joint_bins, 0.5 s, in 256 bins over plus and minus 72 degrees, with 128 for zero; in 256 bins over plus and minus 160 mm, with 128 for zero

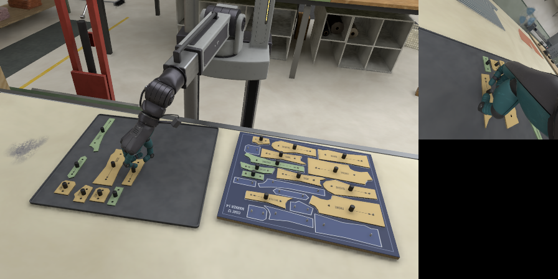R joints 13 84 87 -16 -50 28, 698 -177 38, 0 1 -100, 82 -57 -1, 8, tips 18 29 104, 18 67 105, 7 36 87, -9 31 78, -19 32 71. Torso joints 599. Base. Camera 1341 106 685, -78 -8 -62, -14 99 4

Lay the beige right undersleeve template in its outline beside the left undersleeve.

130 126 137 123 128 136 21 128 128 128 128 128 128 128 128 128 128 128 128 128 128 128 128 128 128 128
